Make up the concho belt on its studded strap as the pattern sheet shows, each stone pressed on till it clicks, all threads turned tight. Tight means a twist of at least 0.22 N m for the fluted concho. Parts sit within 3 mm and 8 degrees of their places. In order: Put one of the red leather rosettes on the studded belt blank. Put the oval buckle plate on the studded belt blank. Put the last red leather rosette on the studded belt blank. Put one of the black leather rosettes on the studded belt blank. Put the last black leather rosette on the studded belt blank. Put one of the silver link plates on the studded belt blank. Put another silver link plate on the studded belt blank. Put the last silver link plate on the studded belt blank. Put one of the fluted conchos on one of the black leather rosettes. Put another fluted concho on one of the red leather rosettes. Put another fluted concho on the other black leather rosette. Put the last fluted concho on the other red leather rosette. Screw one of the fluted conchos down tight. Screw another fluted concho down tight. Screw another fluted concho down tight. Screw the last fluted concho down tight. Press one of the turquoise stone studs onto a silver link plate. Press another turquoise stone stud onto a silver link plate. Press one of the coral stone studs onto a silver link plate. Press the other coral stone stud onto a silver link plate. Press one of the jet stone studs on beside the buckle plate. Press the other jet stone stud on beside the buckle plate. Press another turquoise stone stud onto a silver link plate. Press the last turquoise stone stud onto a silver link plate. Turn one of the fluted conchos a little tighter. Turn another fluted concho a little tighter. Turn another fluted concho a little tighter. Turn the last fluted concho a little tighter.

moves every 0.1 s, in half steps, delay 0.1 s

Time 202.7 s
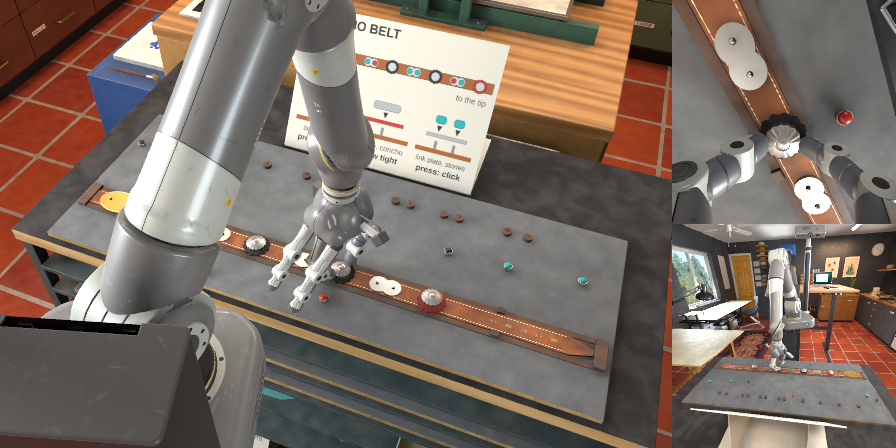C547 R505732444500600500424500435027t500473676i530624657m500523678r470625657e488575403

Rt500501500m500499500
Rt500506499i500497503m500496499r500497503
Rt500507498i500493506m500494498r500493506
R500500500499502502500i500493506r500493506
R500500500499520502500t500505499i500492506m500493498r500492506
R499502502500546500500i500492506r500492506
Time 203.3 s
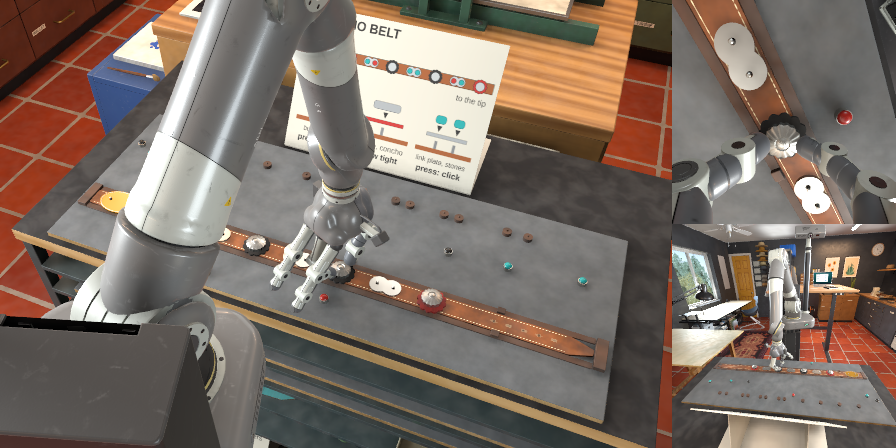C547 R505732444500600500424500435022t500475675i530619662m500521677r470619662e488575403

R497502501500578500500i500492506r500492506
R497502501500602500500t500504499i500492505r500492505
R499502502500612500500i500492505r500494504
R499502502500614500500m500496499r500495503e461502527
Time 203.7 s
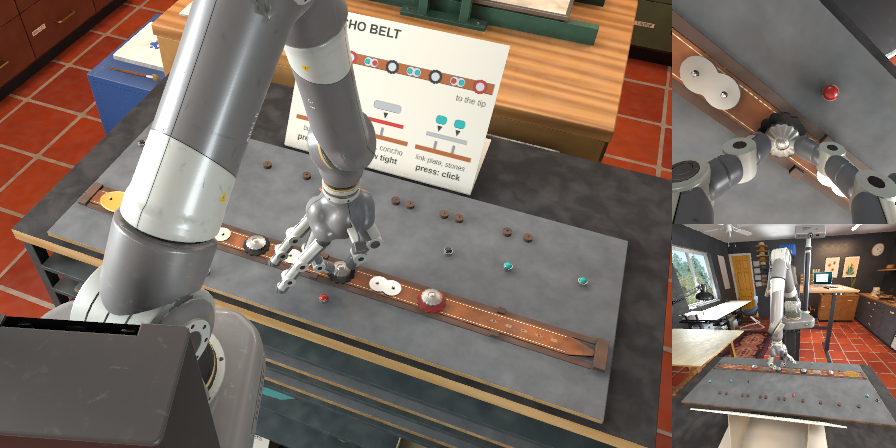C547 R504732445500600500401500484020t500476675i530610669m500519677r470610669e484574405

R499502502500616500500i500494503r500495503
R499502502499616502500
R500502500499614502500
R500502500500614500500i500498501r500498501
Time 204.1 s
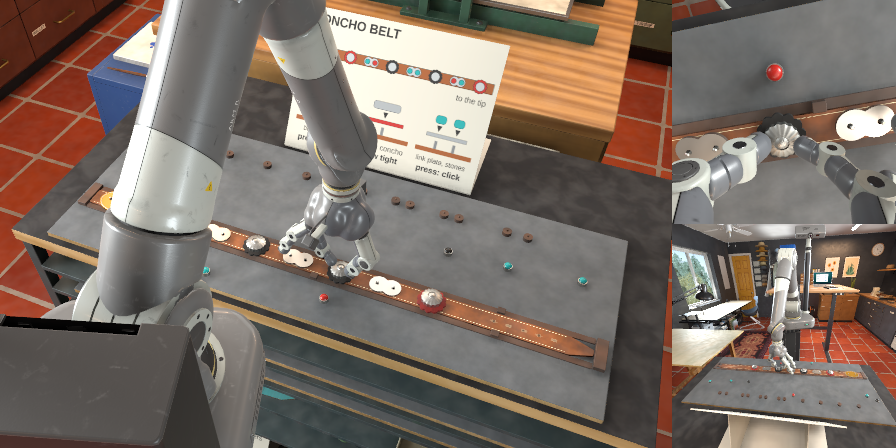C547 R505732445500600500425500566019t500476675i530602673m500519677r470604672e476575410

R500502500500616500500
R500502500500616500500e457512529
R500504500499614502500r500499500
R500502500500614500500
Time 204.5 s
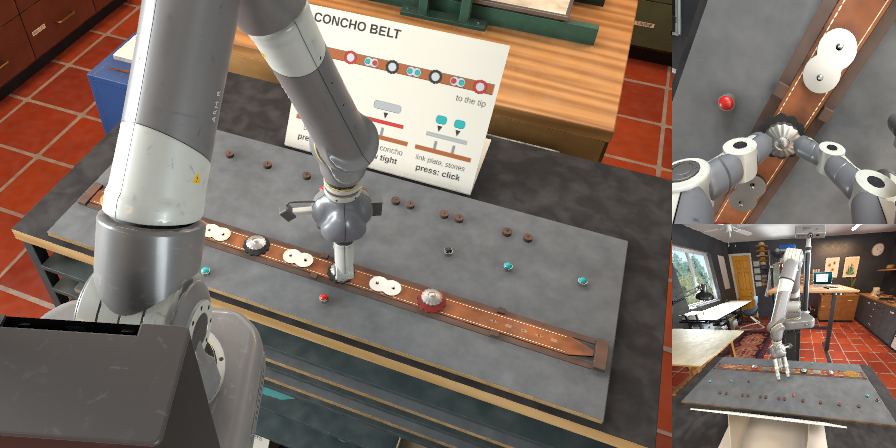C547 R505732445500600500503500600019t500477675i530600674m500519677r470602673e468576415

R500502500500614500500r500498500
R500504500500614500500
R500504500500616500500
R500502500500616500500e446526531
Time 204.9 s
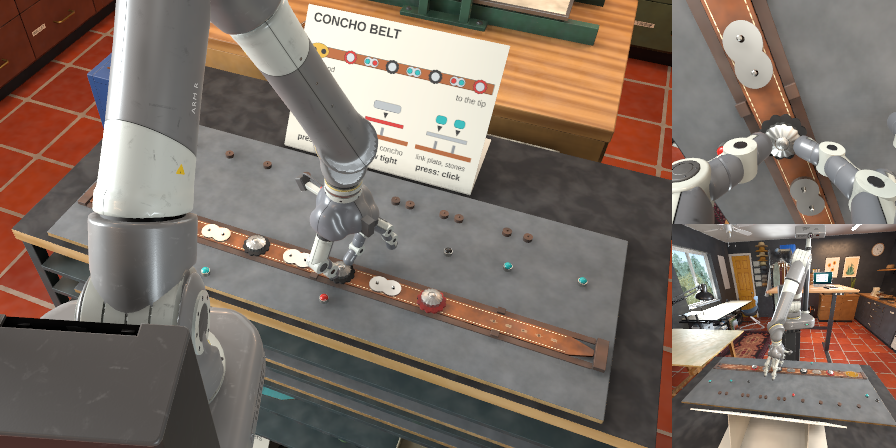C547 R505732445500600500578500562019t500477675i530600674m500519677r470599674e459579420

R498502499500614500500
R498504499498614499500
R498504499500616500500
R498502499500616500500
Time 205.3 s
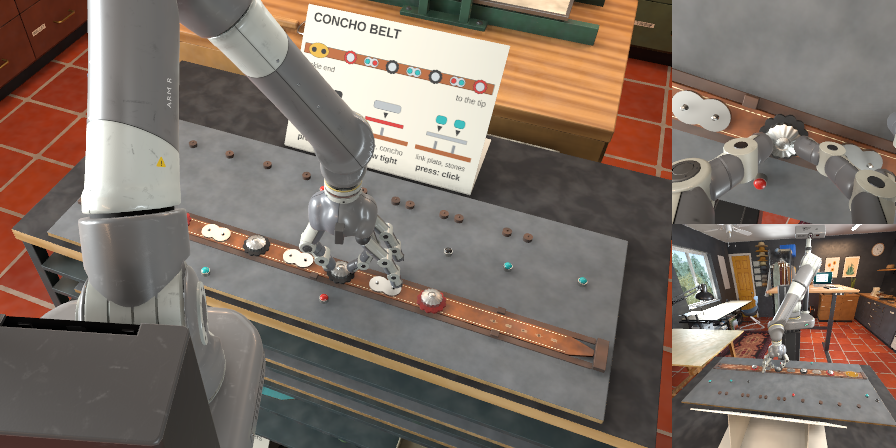C547 R505732444500600500598500480018t500477675i530600674m500519677r470599673e447585427

R498502499500614500500
R498504499500614500500
R498504499500614500500
R498504499500612500500
